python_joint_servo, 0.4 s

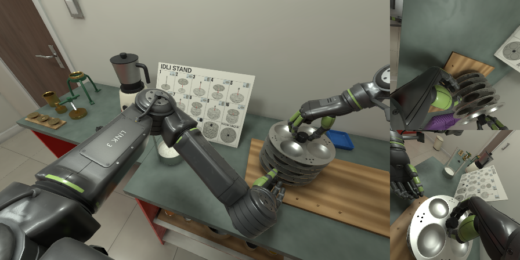R joints 91 39 -80 70 118 -78 -56, 551 -166 185, 0 1 -100, 5 100 1, 27, tips 15 25 124, 24 66 125, 6 67 125, -10 40 66, -21 39 60. L joints 88 5 -109 121 -153 83 104, 423 -99 115, 91 -42 -4, 4 -1 100, 13, tips 15 -33 124, 21 -61 125, 4 -61 125, -13 -61 121, -28 -63 110. Torso joints 428. Base. Camera 102 26 542, 68 25 -69, 34 -94 0
right.servo_j([1.584, 0.679, -1.404, 1.229, 2.055, -1.362, -0.982])
right.gripper.move(0.027)
right.move_thumb(0.015, 0.025, 0.124)
right.move_index(0.024, 0.066, 0.125)
right.move_middle(0.006, 0.067, 0.125)
right.move_ring(-0.010, 0.040, 0.066)
right.move_little(-0.021, 0.039, 0.060)
left.servo_j([1.541, 0.079, -1.906, 2.113, -2.673, 1.447, 1.822])
left.gripper.move(0.013)
left.move_thumb(0.015, -0.033, 0.124)
left.move_index(0.021, -0.061, 0.125)
left.move_middle(0.004, -0.061, 0.125)
left.move_ring(-0.013, -0.061, 0.121)
left.move_little(-0.028, -0.063, 0.110)
torso.move(0.428)
base.move(0.000, 0.000, 0.000)

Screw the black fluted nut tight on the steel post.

right.servo_j([1.589, 0.745, -1.422, 1.354, 1.980, -1.234, -0.751])
right.gripper.move(0.010)
right.move_thumb(0.015, 0.033, 0.122)
right.move_index(0.023, 0.061, 0.124)
right.move_middle(0.006, 0.062, 0.124)
right.move_ring(-0.010, 0.040, 0.065)
right.move_little(-0.021, 0.039, 0.059)
left.servo_j([1.540, 0.077, -1.905, 2.112, -2.672, 1.448, 1.822])
